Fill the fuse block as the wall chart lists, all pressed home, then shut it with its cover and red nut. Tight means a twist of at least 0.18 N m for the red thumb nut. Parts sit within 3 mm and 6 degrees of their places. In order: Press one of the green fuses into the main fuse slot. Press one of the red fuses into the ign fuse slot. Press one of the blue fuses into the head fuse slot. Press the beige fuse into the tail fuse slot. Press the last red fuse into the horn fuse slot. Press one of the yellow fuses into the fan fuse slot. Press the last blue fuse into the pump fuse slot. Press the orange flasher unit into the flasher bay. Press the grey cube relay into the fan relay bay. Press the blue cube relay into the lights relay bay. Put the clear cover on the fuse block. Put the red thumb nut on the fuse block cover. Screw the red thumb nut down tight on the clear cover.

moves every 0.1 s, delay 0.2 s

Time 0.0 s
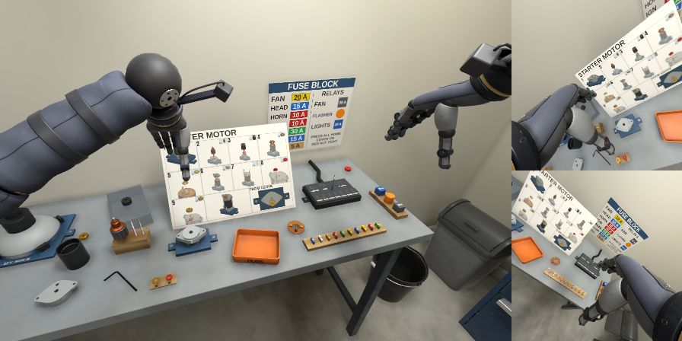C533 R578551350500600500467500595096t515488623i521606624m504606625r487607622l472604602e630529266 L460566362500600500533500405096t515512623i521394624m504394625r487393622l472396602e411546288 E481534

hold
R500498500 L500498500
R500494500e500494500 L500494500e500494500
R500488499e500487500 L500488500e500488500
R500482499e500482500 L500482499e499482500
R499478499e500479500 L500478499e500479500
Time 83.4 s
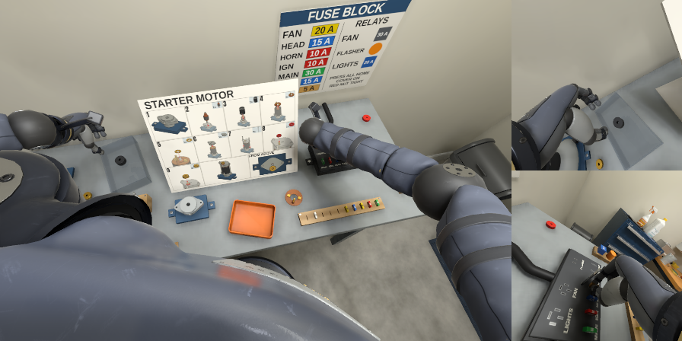C563 R573664349520598503598480504000t514544621i516556626m507545562r490543556l478542551e579587286 L391636343500600500532500405044t515483624i523423625m506424625r490460566l479461560e369538263 E523563

Ri507466481
hold
hold
R499503498499500501500
R498503498499500502500
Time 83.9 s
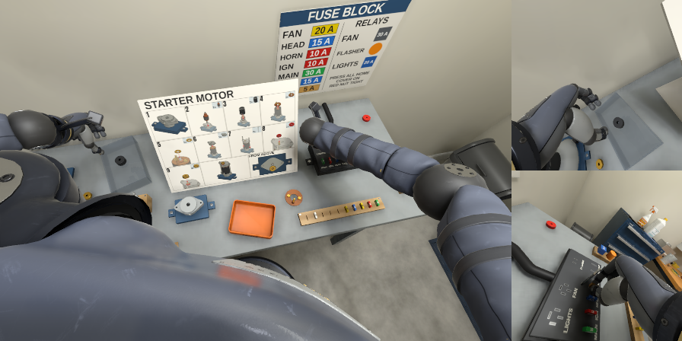C563 R573664349520598503598480505000t514543622i516556626m507545562r490543556l478542551e579587286 L391636343500600500532500405044t515483624i523423625m506424625r490460566l479461560e369537263 E523563

hold
R498503498
hold
hold
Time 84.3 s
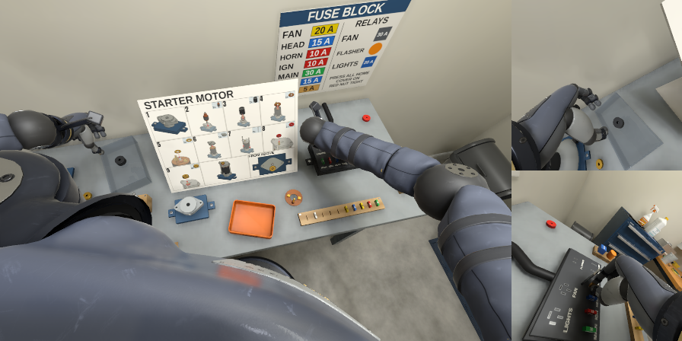C563 R573664349519598503598481504000t514544622i516556626m507545562r490543556l478542551e580587286 L391636343500600500532500405044t515483624i523423625m506424625r490460566l479461560e369537263 E523563

R498502498t504521490i506471485
Rt504517492i505474488
R499502498t503515494i504477490
Rt503513495i504479491
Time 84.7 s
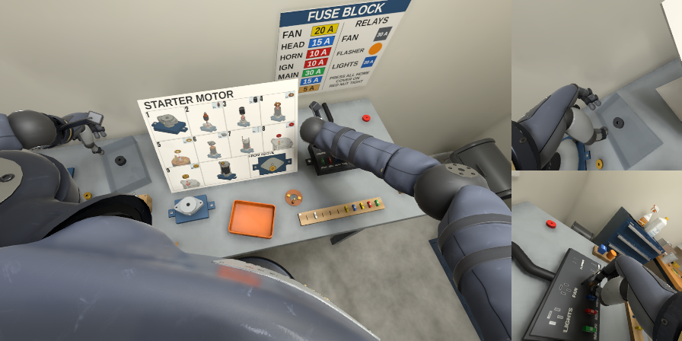C563 R573664349519598503598481505000t514543622i516556626m507545562r490543556l478542551e580587286 L391636343500600500532500405044t515483624i523423625m506424625r490460566l479461560e369537263 E523563

Rt502512495i503480492
Rt502512495i503482493
R499502499t501511496i500483493
Ri496484493
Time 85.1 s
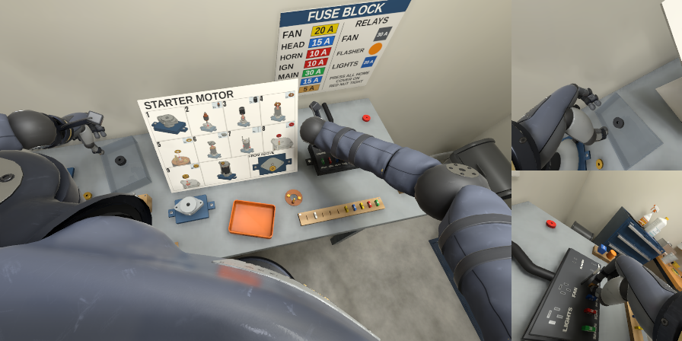C563 R573664349519598503598481505000t515542623i520556626m507545562r490543556l478542551e580587286 L391636343500600500532500405044t515483624i523423625m506424625r490460566l479461560e369538264 E523563

hold
Rt502511496i500485494
R500502498t503509496i502487495
Rt503507497i502490496
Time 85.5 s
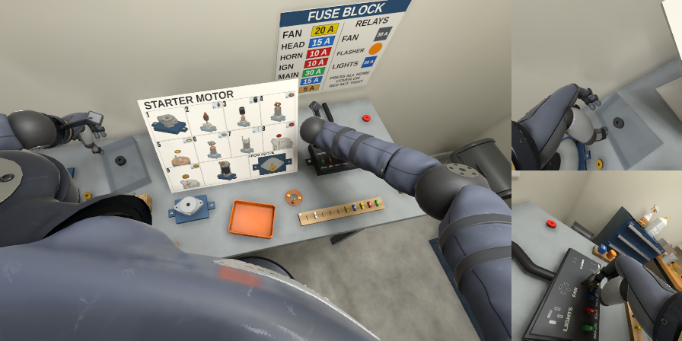C563 R573664349518598503598481505000t513541623i516555626m507545562r490543556l478542551e580587286 L391636343500600500532500405044t515483624i523423625m506424625r490460566l479461560e369537263 E523563

R501501498t503506498i501492497
Rt503505499i501493498
Rt502504499i500494498m500500501r500500501
Ri501495499m500500502l500499501
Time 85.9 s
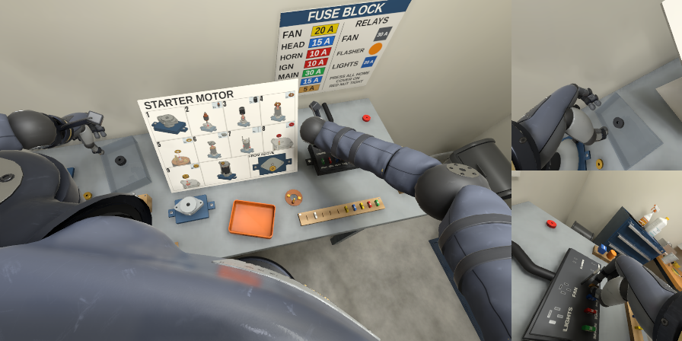C563 R573664349518598503598482505000t513540623i517555626m507545562r490543556l478542551e580587286 L391636343500600500532500405044t515483624i523423625m506424625r490460566l479461560e369537263 E523563

Rt502504499r500499502l501499502
Rt502503500m500500502r500499502
Rm500500502r500499502
Rt502506498i501494498m500499503r500500502l500500501
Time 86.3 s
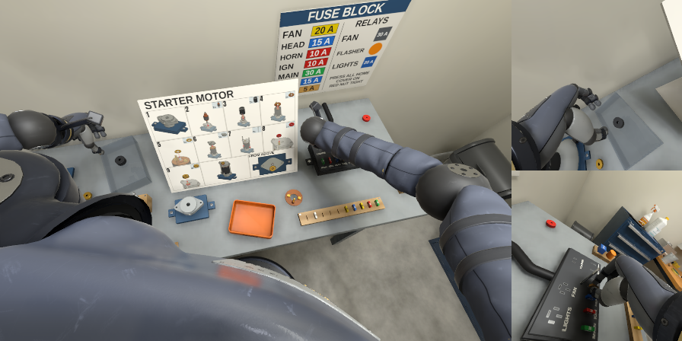C563 R573664349518598503598482505000t514540623i516555626m507545564r490543557l478541552e580587286 L391636343500600500532500405044t515483624i523423625m506424625r490460566l479461560e369538263 E523563

R500502501498500500500t503514495i502488496m500499502
R500502501496500499500t503520491i503481492m500500499r500500499
R499503502495500499500t503520491i503480491r500501498l500500499
R499504502495500499500i503479491m500500497r500501498l500501498
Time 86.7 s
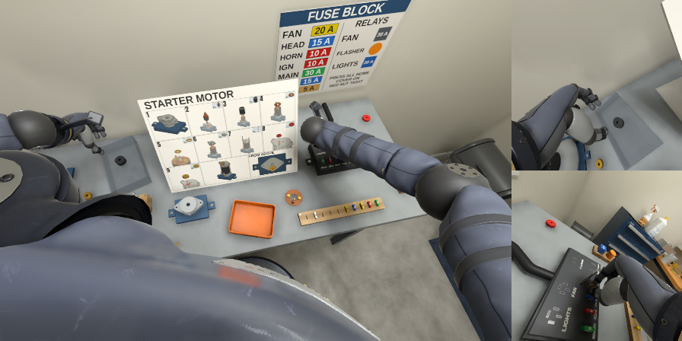C563 R573664349518598502598482505000t514540623i517555626m507544567r490542559l478541553e580587286 L391636343500600500532500405044t515483624i523423625m506424625r490460566l479461560e369538264 E523563

R498505501496500500500i504478491m500501498r499501498
R498506500m500501498e492507499
R498506500499499500500t505516493i504476490l500500499e495509497
R499506500499499500500e497507497
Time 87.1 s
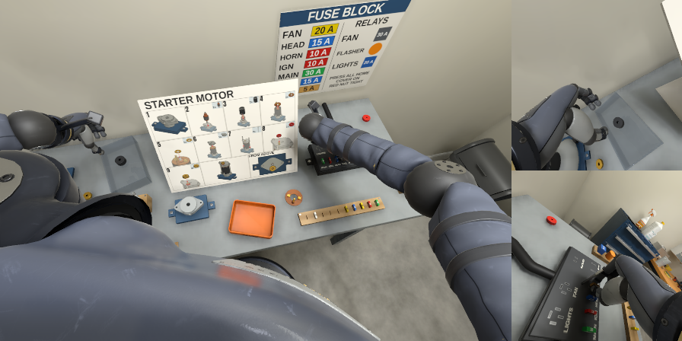C563 R573664349520598495598480506000t513544622i517556626m507544564r490543557l478542552e575587288 L391636343500600500532500405044t515483624i523423625m506424625r490460566l479461560e369538264 E523563

hold
R499505499
hold
hold
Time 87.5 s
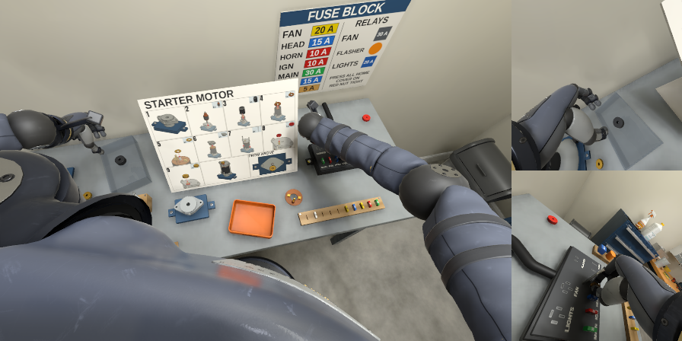C563 R573664350521598494598480506000t513544622i516557627m507545563r489543556l478542551e574588287 L391635343500600500532500405044t515483624i523423625m506424625r490460566l479461560e369537264 E523563

Rt505513495i504478491r500500499
R499504500t504511496i503480492e498505497
Rt504510497i503482493e497506496
Rt504509497 Le500502499
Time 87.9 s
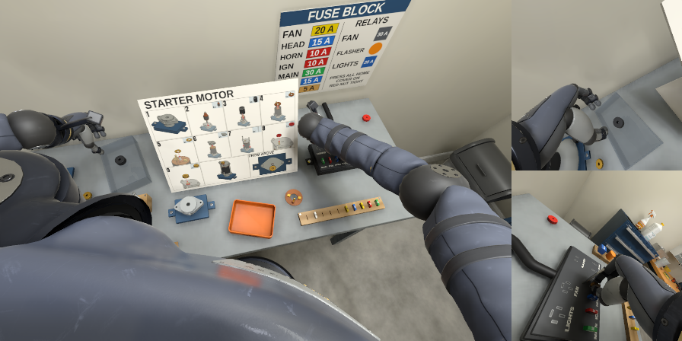C563 R573664350521598494598480506000t513544621i516557627m507545563r489543556l478542551e574589287 L391635343500600500532500405044t515483624i523423625m506424625r490460566l479461560e369537264 E523563

Rt504508497i503483494
Ri503484494
R500503500t504507498
hold
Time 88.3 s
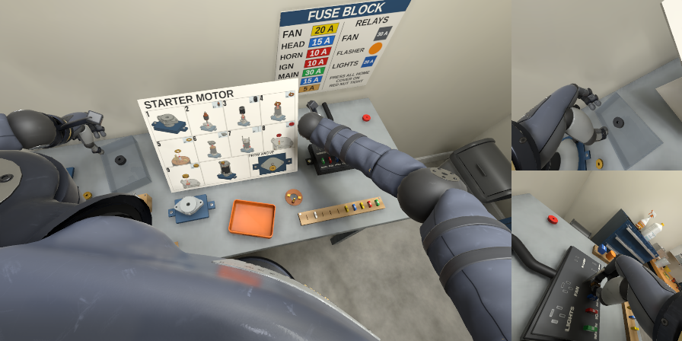C563 R573664350520598494598480506000t513544622i516557627m507545563r490543556l478542551e574590286 L391635343500600500532500405044t515483624i523423625m506424625r490460566l479461560e369538263 E523563

Rt504506498i502484495
hold
Rt504506498i502486495
Rt504504499i502488496
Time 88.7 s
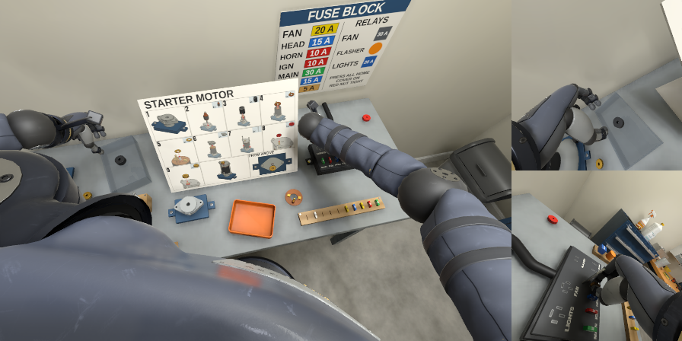C563 R573664350520598494598480506000t513544622i516557627m507545563r490543556l478542551e574590286 L391635343500600500532500405044t515483624i523423625m506424625r490460566l479461560e369538263 E523563

Rt504503499i502489496
Rt504502500i502490497r500500501l501500501
Rt503502500i501491497m500499501
Rt503502500m500499502r500499502l501499502
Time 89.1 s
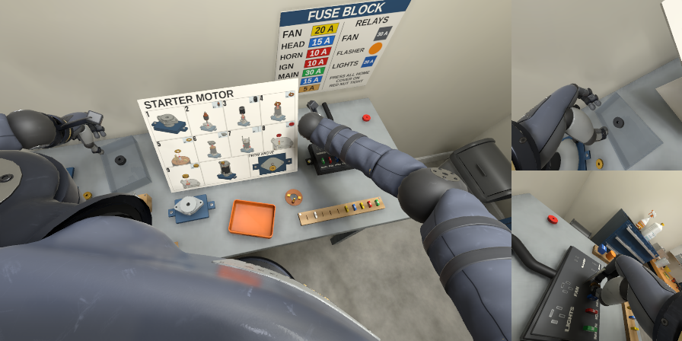C563 R573664350520598494598480506000t513543622i516557626m507545563r490543556l478542551e574590286 L391635343500600500532500405044t515483624i523423625m506424625r490460566l479461560e369538263 E523563

Rt502501500i501492498m500499502
Rm500500502r500499502
Rl500500501
Rm500500502
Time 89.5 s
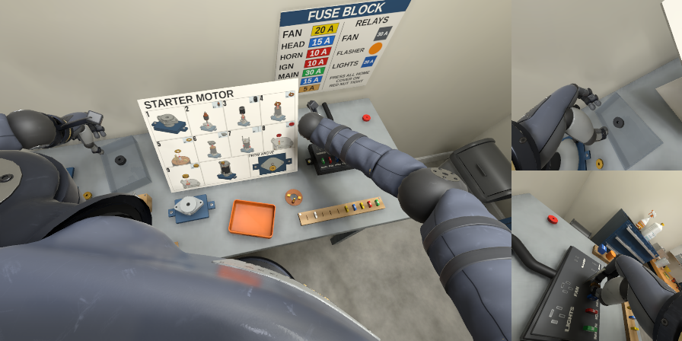C563 R573664350520598494598480507000t513543622i516557627m507544565r490542558l478541553e574590286 L391635343500600500532500405044t515483624i523423625m506424625r490460566l479461560e369538263 E523563

Rr500500501l501500501
R500500501
hold
hold
R500501500
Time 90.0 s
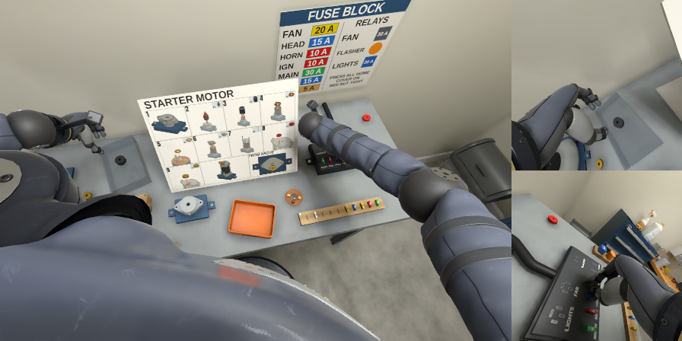C563 R573664350520598494598480507000t513541623i516557627m507544567r490542560l479541554e575590286 L391635343500600500532500405044t515483624i523423625m506424625r490460566l479461560e369538263 E523563

R500500500
hold
hold
hold
